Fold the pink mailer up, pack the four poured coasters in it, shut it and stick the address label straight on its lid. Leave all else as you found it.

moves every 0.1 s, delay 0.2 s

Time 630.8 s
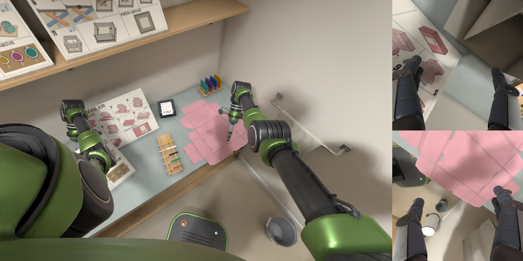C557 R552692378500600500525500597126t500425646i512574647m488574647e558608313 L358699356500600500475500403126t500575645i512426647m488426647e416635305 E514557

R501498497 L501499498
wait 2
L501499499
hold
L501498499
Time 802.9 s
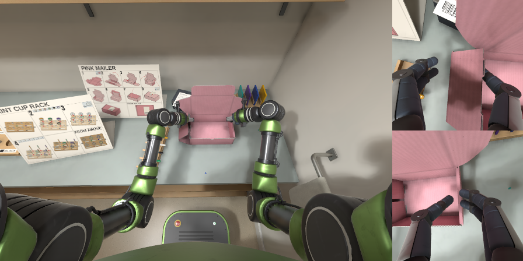C558 R552669371492589544600507503008t500485646i512510647m488510647e562654268 L483681379500585553600499501073t500546645i512456647m488455647e451655266 E500558

Rt500506500
Rt500506499
Rt500508496i500493497m500493497
Rt500515492i500488494m500488494
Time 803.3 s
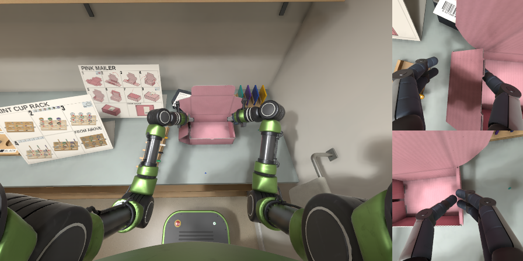C558 R552669371492589544600507503000t500492646i512504647m488504647e562654268 L483681379500585553600499501073t500546645i512456647m488455647e451655266 E500558

Rt500522487i500482490m500482490
Rt500522486i500482489m500482489
Rt500515491i500487493m500487493
Rt500508496i500493497m500493497
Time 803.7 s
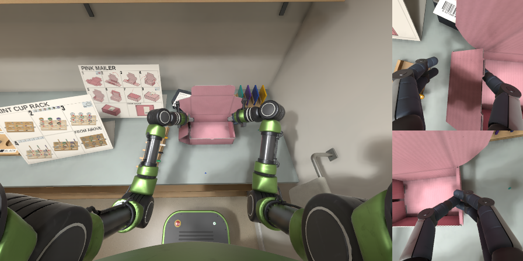C558 R552669371492589544600507503000t500496643i512502646m488502646e562654268 L483681379500585553600499501073t500546645i512456647m488455647e451655266 E500558

Rt500501499i500499499m500499499
Rt500497502i500502501m500502501
Rt500498500 Lt500499501
Rt500498500
Rt500499500
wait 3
R498501499498500500500
R497502499497500501500 Lt500501500
R496503499496500502500
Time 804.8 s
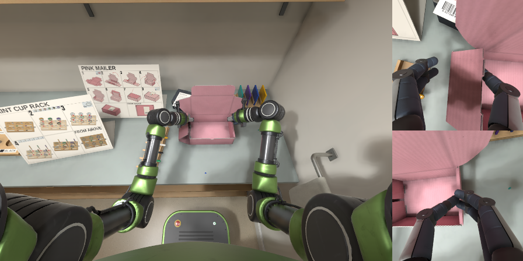C558 R552669371492590544600507503000t500494644i512503646m488503646e562654268 L483681379500585553600499501072t500545646i512456647m488455647e451655266 E500558

R496503499495500503500
R496503499495499504500
R496504499495499504500
R497505499495500503500
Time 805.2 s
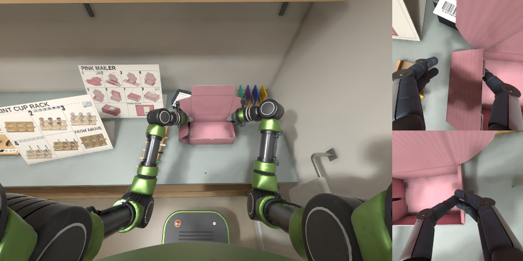C558 R551670370490591539599510503000t500494644i512503646m488503646e562654270 L483681379500585553600499501073t500546646i512456647m488455647e451655266 E500558

R497506499496500503500
R497506499t500500501
R498506499498500501500
R499506499t500501500i500499500
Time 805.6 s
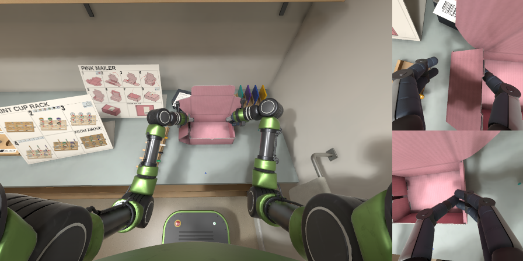C558 R550672370486593535599514503000t500494644i512503646m488503646e562654271 L483681379500585553600499501073t500546646i512456647m488455647e451655266 E500558

R499506499m500499500
R500506499 Lt500499500
R500506499
R500505500
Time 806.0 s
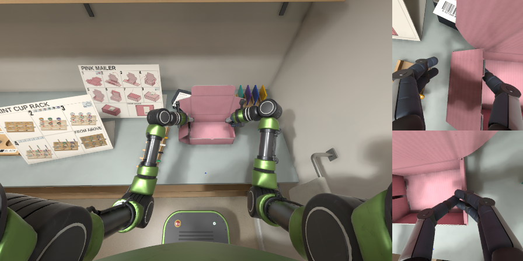C558 R549675370486593534599514503000t500495644i512503646m488503646e562654271 L483681379500585553600499501073t500545646i512456647m488455647e451655266 E500558

hold
hold
hold
hold
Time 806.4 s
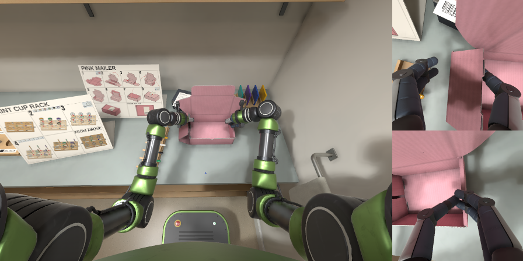C558 R549676370486593534599514503000t500495644i512503646m488503646e562654271 L483681379500585553600499501072t500545645i512456647m488455647e451655266 E500558

hold
Lt500501500
hold
hold
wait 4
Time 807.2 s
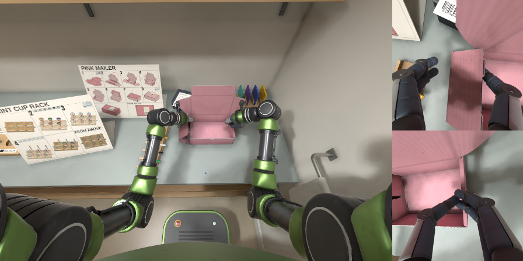C558 R549676370486593534599514503000t500495644i512503646m488503646e562654271 L483681379500585553600499501073t500545646i512456647m488455647e451655266 E500558

hold
hold
Lt500499501
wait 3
R502500499
R504501499
R504503499
R503505500
R501506500
R500506500i500499499
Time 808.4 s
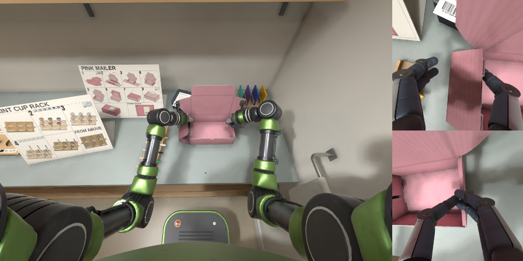C558 R550676370486593534599514503000t500495644i512503646m488503646e562654271 L483681379500585553600499501072t500545646i512456647m488455647e451655266 E500558

R499507500
R499509501 Lt500500499
R499511501
R499513501m500502501
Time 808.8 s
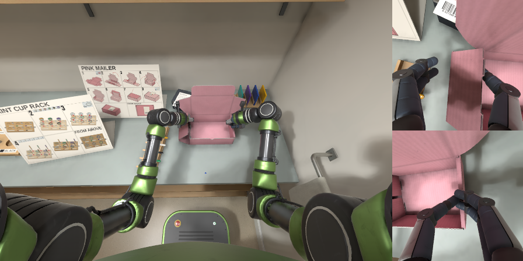C558 R551678371486593534599514503000t500494644i512503646m488501645e562654271 L483681379500585553600499501072t500545646i512456647m488455647e451655267 E500558

Rt500501500 Lt500501500
Rt500501500
Rm500505503 Lt500501501
Rt500500499
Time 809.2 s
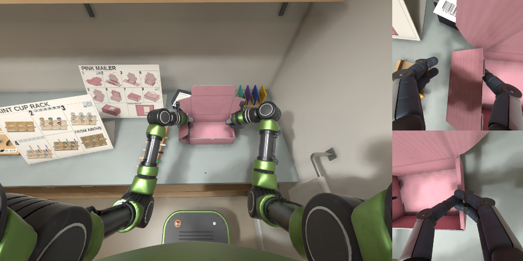C558 R551679371486593534599514503000t500494644i512502646m488499643e562654272 L483681380500585553600499502073t500545645i512456647m488455647e451655267 E500558

hold
hold
hold
R498509500m500506504
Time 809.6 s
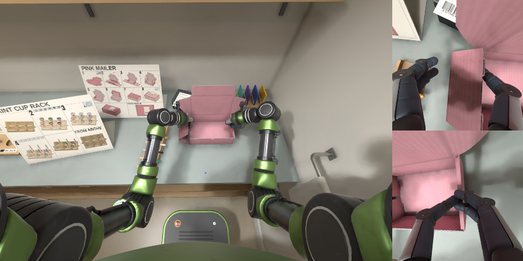C558 R551679371486593534599514503000t500493644i512502646m488499642e562654272 L483681380500584553600499502073t500546645i512456647m488455647e451655267 E500558

Rt500500501i500499500 L499500499t500496497i500504495m500504496
R498506499t500499500 L500489496t500495495i500505494m500505494
R499504499 L501478493499501500500t500494493i500505493m500505493
R499501499m500507504 L502472490497501494500t500495493i500503494m500504493
R499499498 L502476488494501487500t500497500i500502500m500502500
L500488488490501480500t500489498i500508498m500508499
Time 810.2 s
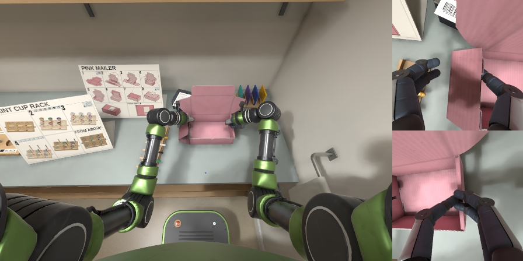C558 R551679371486593534599514503000t500492644i512501646m488499643e562654271 L483677378500585553600499501062t500540640i512462640m488461641e451655267 E500558

L499500490488502475500t500483495i500513496m500512497
Rm500505502 L499510491487503471500t500486495i500511496m500511496
L500515493487503470500t500506500i500496500m500496500
L502519493487504469500t500515501i500490501m500491500
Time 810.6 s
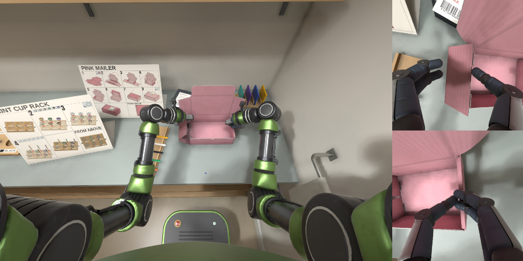C558 R551678370486593534599514503000t500492643i512501646m488501644e562654270 L484674374519588544598479501040t500527636i512471637m488471638e449655267 E500558

L504521494488505470500t500515501
Rm500504502 L508521495491505473500t500506500i500495500
L513519496494504479500m500498500
L516512497
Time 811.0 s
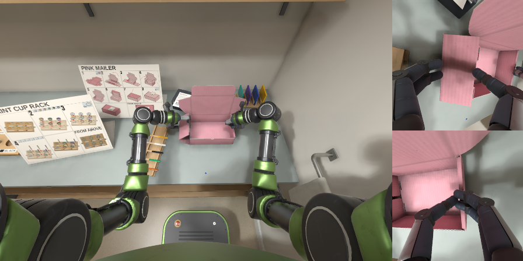C558 R551678370486593534599514503000t500492643i512501646m488501644e562654270 L485680372548582531586449502057t500539636i512464637m488464637e447654269 E500558

L517505498498501496500
R501501499t500501500m500503502 L518500499499500503500t500498499
L518499499499500507500
L519500500500500509500t500498499
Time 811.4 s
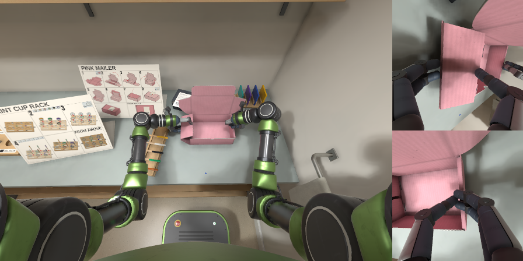C558 R551678370486593534599514503000t500492643i512501646m488501644e563654270 L490684371560576526578438502060t500539637i512463637m488462637e447654270 E500558

L518501500500500509500t500499500
L516503500500500508500
L513503500500500506500
L508503499m500502500
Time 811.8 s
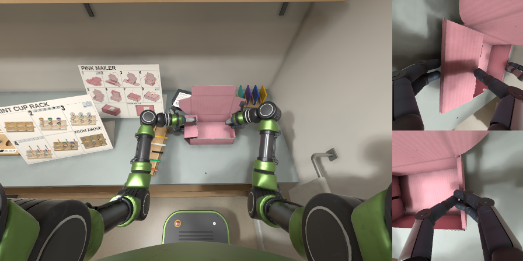C558 R551678370486593534599514503000t500493644i512501646m488501644e562654270 L496684371553581525584445502058t500538636i512463637m488462637e449654270 E500558

Lt500501500
hold
hold
hold
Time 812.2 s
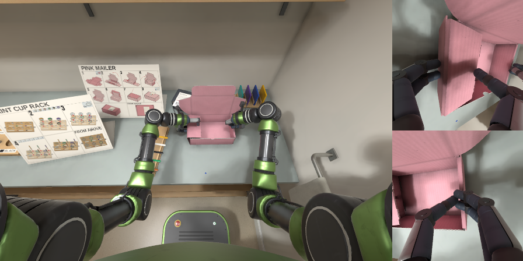C558 R551678370486593534599514503000t500493644i512501646m488501644e562654270 L498685371549583525586449502058t500538636i512463637m488462637e450654271 E500558

L503504501502499506500t500491493i500509493m500501500
Rm500502501 L505508502504497513500t500488493i500512493
L505511503508496519500t500488494i500512494
L504511503511495522500t500491498i500496503
Rt500501500 L502510503513495524500t500499500i500501499
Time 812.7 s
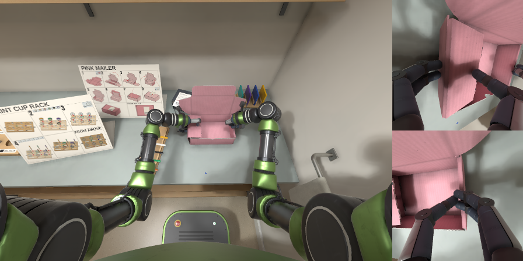C558 R551678370486593534599514503000t500493644i512501646m488502644e563654270 L499687372543586528589455502046t500530630i512470632m488463637e451654270 E500558

L500510503514496524500t500493496i500508496m500509498
L499510503516496522500t500487492i500518490m500517495
L498510504517497520500t500481488i500520490m500521493
Rt500501500 L497509503518498517500t500486492i500515494m500515496
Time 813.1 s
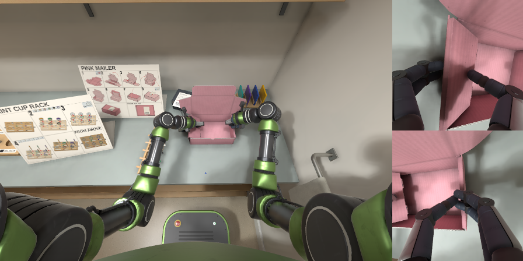C558 R551678370486593534599514503000t500493644i512501646m488502644e562654270 L499690373519589541598478503037t500524628i512472631m488467636e453655266 E500558

L496508503518499515500t500486496i500517496m500513490
L495506501515499511500t500491500i500512499m500509492
L495505500512500506500t500494503i500509501m500505495
Rt500501500m500500501 L495505500510500503500t500497503i500507500m500501499
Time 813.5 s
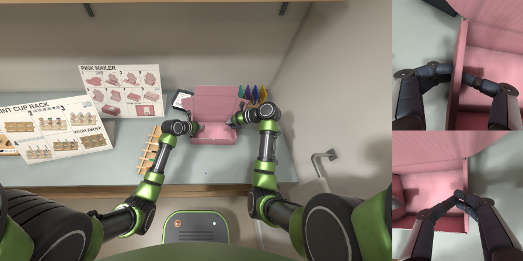C558 R551679370486593534599514503000t500493644i512502646m488503645e562654270 L497693375501582557600496503005t500508621i512487626m488485629e453656260 E500558

L494507500508500501500t500501504i500504500m500498501
Lt500502504i500502500m500496502
L496507500t500503503i500501500m500495502
L497505500501500502500i500499500
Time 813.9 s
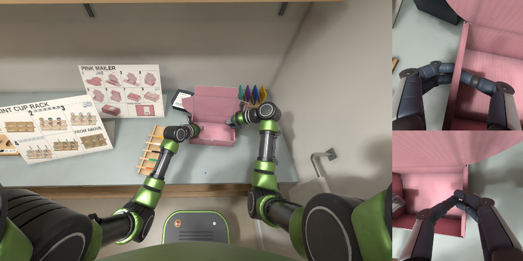C558 R550678371486593534599514503000t500493644i512502646m488502645e562654271 L496694376498575566600500503006t500509626i512489629m488485628e451656257 E500558

L498505499500500503500t500502501m500497501
L499503499500500503500i500498501m500497501
L500502499t500506501i500494502m500502501
Lt500507501i500495502
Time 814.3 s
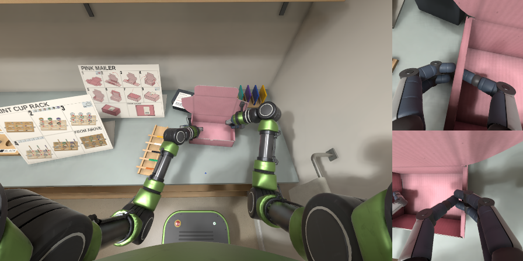C558 R551678370486593534599514503000t500493644i512502646m488501645e562654270 L496695376496574567600502503012t500513629i512488629m488480630e452656256 E500558

hold
Lt500504500
Rm500501500
hold
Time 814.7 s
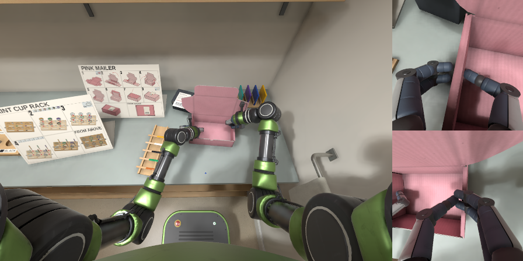C558 R551678370486593534599514503000t500493644i512502646m488502645e562654270 L496696376496574567600503503020t500520630i512483631m488482630e452656256 E500558

Lt500499499
R500499499
Lt500498499
Lt500498500
Lt500497500
hold
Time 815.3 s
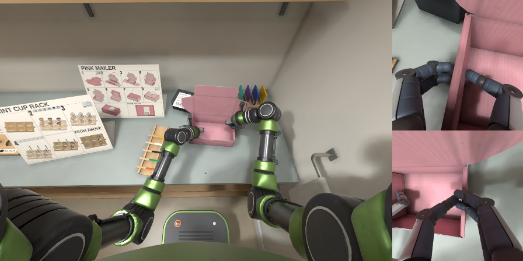C558 R551678370486593534599514503000t500493644i512502646m488502645e562654270 L496696376496574567600503503021t500521629i512483631m488482630e452656256 E500558

Rt500502500 Lt500497500
Rm500500501
hold
hold
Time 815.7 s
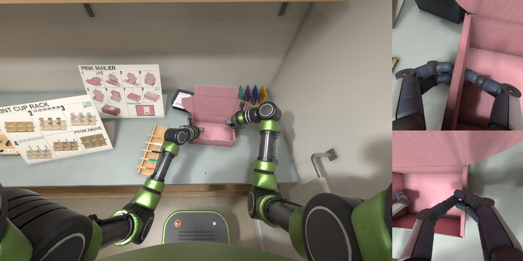C558 R551678370486593534599514503000t500493644i512502646m488502645e562654270 L496696376496574567600503503019t500519630i512483631m488482630e452656256 E500558

L497500500500500501500t500498499i500502500m500501500
L496500500500500502500t500499499i500505500m500505500
hold
L497500499500500502500i500505500m500505500
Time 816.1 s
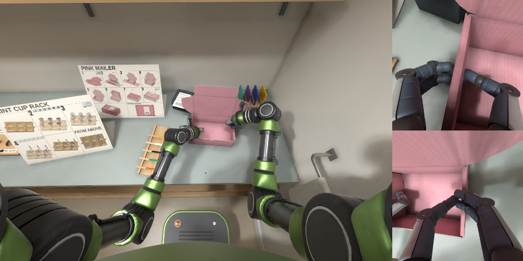C558 R551678370486593534599514503000t500494645i512502646m488502646e562654270 L495696376495574567600504503018t500518630i512484631m488483630e452656256 E500558

Rm500501500 Li500505500m500505500
Rt500501499 Li500505500m500505500
Lt500499500i500505500m500505500
Li500505500m500505500
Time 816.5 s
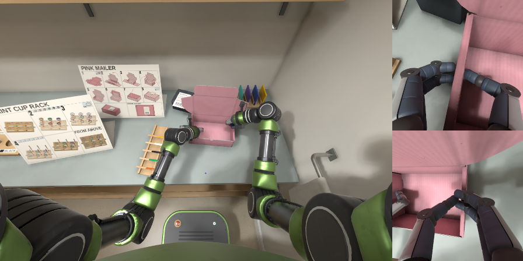C558 R551678370486593534599514503000t500494645i512502646m488501645e562654270 L495696376494574567600506503012t500519630i512490631m488489631e452656257 E500558

Lt500496498i500503498m500502498
Lt500488493i500508495m500507495
Lt500481486i500512490m500512491
Lt500481487i500514490m500514491
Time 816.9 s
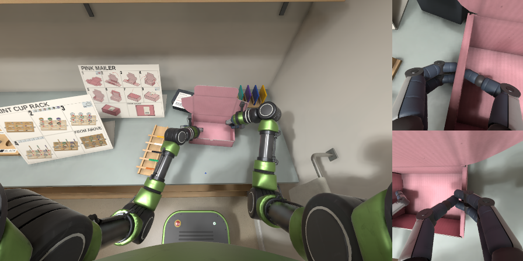C558 R551678370486593534599514503000t500493644i512502646m488501645e562654270 L495696376493574566600506503008t500518629i512493631m488492631e452656257 E500558

Li500515490m500515491
Lt500484490
hold
R501497499
R502495498500501500500
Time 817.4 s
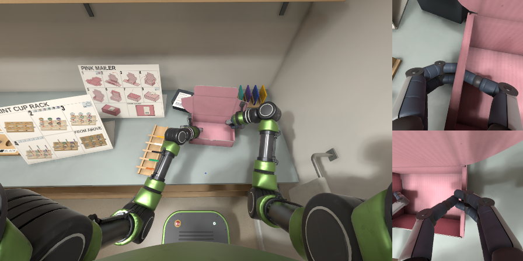C558 R551678370486593534599514503000t500493644i512502646m488501645e562654270 L495696376493575566600506503003t500514627i512494630m488493629e452656257 E500558

R503493495500506500500
R504494493500511500500
R503498494500511500500 L499499499
R502503496m500503501
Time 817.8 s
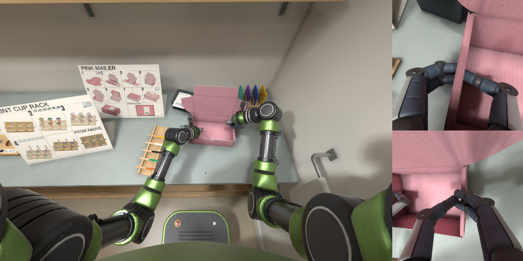C558 R551677369487593534599514498000t500493644i512502646m488500645e562654268 L495696376493574566600506503003t500514627i512495630m488493629e452656256 E500558

R501504498
R501505500t500501499
R501503501500499499500
R501502503500498499500
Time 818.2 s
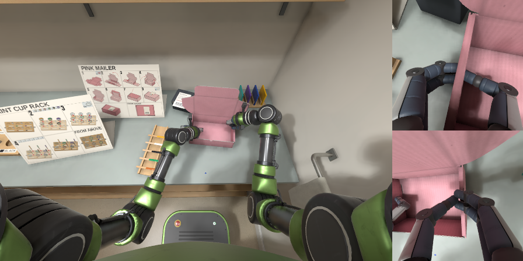C558 R552678369489593535599514492000t500493644i512502646m488500645e562655266 L495696376494574567600506503003t500514627i512495630m488493630e452656257 E500558

R501501506501496499500
R501500509501495500500t500501500
R501500511500494500500m500504502
R502500513500494500500
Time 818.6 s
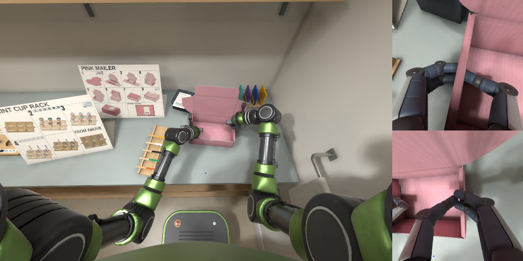C558 R552679371488593535599514495000t500492644i512502646m488499644e562654268 L495696376493575566600507503003t500514627i512494630m488493630e452656257 E500558

R502500512500494500500m500505502
R501500511500495500500
R501500507500496500500
hold
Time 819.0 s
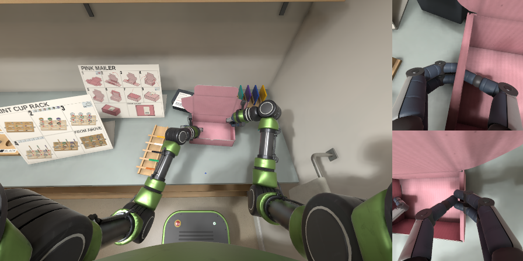C558 R552679374486593534599514501000t500492645i512502646m488499644e563653273 L495696376492575566600507504003t500514627i512494630m488493630e452656257 E500558

hold
Lt500484491m500515490
Rt500501499
R501500500501500499500
hold
Rm500506502
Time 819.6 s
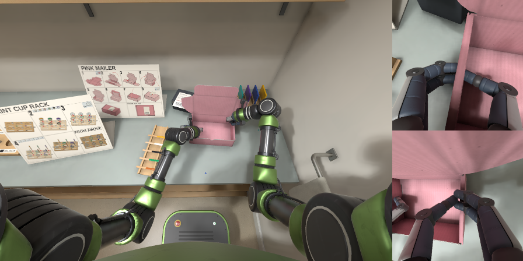C558 R552679375486593533599514503000t500492644i512502646m488499644e563652275 L495696376492575566600507504003t500514628i512494630m488493630e452656257 E500558

Lt500486491i500514490m500514490
R501497499t500501500 L499500499t500489494i500512492m500511492
R502494499 L499501499t500491495i500510493m500510493
R504491497t500501500 L499502499501502499500t500492497i500509494m500509494
R505490496t500500499 L499503499501503499500t500493497
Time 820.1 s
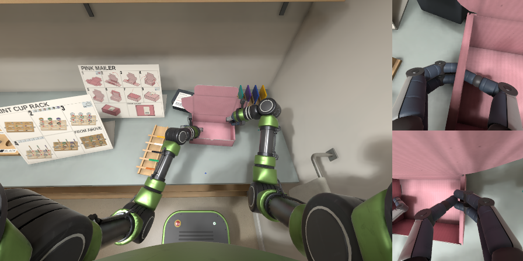C558 R552679375486593534599514503000t500492644i512502646m488499643e563652275 L495696376493575566600507504003t500514628i512494630m488493630e452656257 E500558

R505492495 L498504499501505500500i500508495m500508495
L497504499501507500500t500493497i500507495m500507495
Rt500501500 L497504499501508500500t500493498m500506496
Rt500501500 L497504499501508499500t500494498
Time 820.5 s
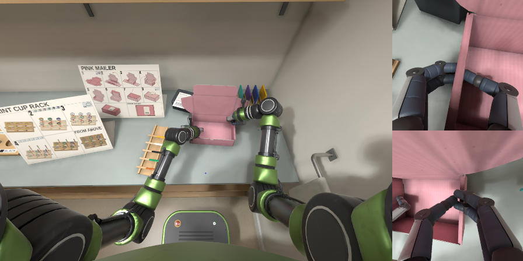C558 R553676374486593534599514503000t500491644i512501646m488497643e563652274 L495696376495574567600506501004t500515628i512495630m488494629e452656257 E500558

R502498500 L497504499501507499500
Rm500509504 Lm500505496
hold
Rt500501500
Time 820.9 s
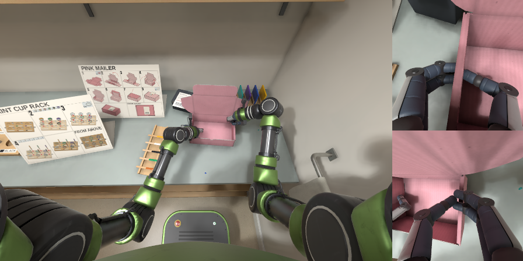C558 R553676374486593534599514503000t500490644i512501646m488497642e563653275 L495696376499575567600507495004t500515628i512494630m488494629e452656258 E500558

hold
hold
R503497495502502500500m500510504
R504495489503504500500
R504493484504505499500
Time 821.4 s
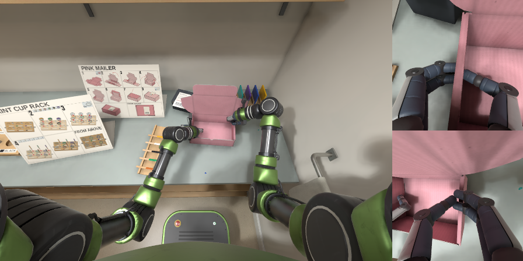C558 R553676374486593534599514503000t500490644i512501646m488497642e563653274 L495696376499575566600507494004t500515629i512494630m488494629e452656258 E500558

R504491481504506499500
R504491480504506499500 Li500506496m500503498
R505491481504506499500
R505493486503505499500 Lt500490495i500504498
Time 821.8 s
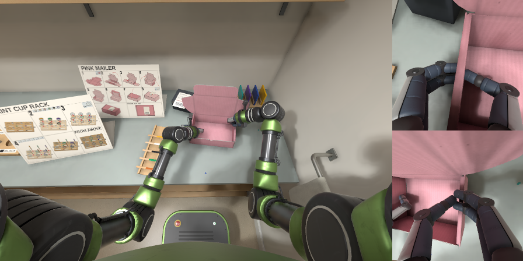C558 R553675370488592538599514498000t500490644i512501646m488497642e562655267 L496696376501575566600506492005t500517629i512496629m488496628e452656258 E500558

Rt500501499m500511504 Li500503498
R504496495t500501499
Rt500501499
Rm500513505
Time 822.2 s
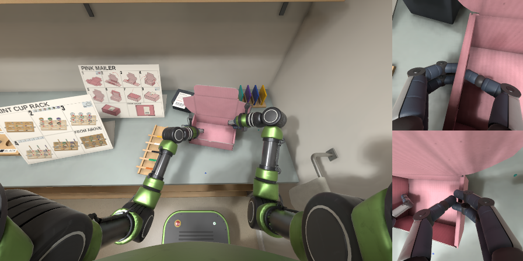C558 R553674366490590541599515493000t500489644i512501646m488494641e561656262 L496696376502574567600505492005t500518628i512497629m488496628e452656257 E500558

hold
R504497499
R504498502m500514505
R504500506
R503501510t500501500
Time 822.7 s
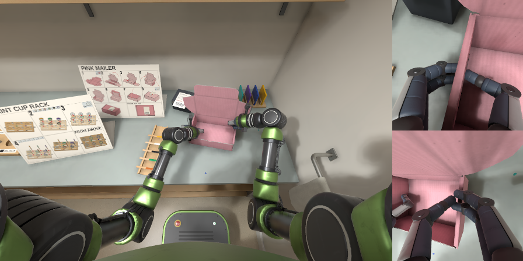C558 R553674366490590541599515493000t500488644i512501646m488494641e561656262 L496696376502574568600505492005t500518628i512497629m488496628e452656257 E500558

R503501511
R503502512
R503503512
R502503512 Li500504497m500503499
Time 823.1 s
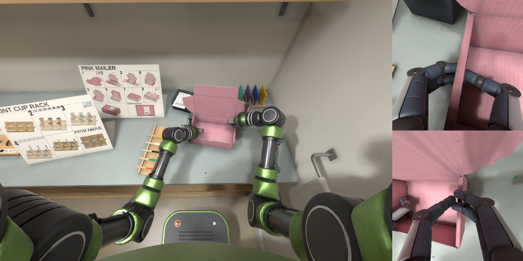C558 R553675369490591541599514493000t500488644i512501646m488494641e562655265 L496696376501574567600506493005t500517628i512496629m488495628e452656258 E500558

R502503512 Li500505497
R502504512
R502505511
R501506508
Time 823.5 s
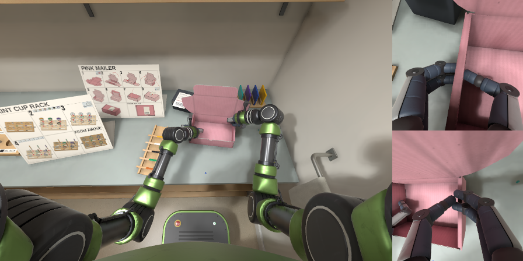C558 R553676373490591541599514493000t500488644i512501646m488496641e562655268 L496696376499574567600507494004t500516628i512495630m488495629e452656258 E500558

R500506505
R499505502
hold
Rt500503499i500498499m500508503
